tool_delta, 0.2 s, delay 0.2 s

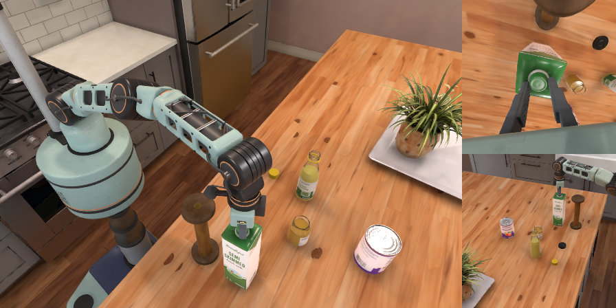R 19 612 355, 1 100 -1, 14 1 99, 28. Camera 858, -1 71 71, 100 2 0

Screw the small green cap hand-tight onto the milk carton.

R496500520499500509472
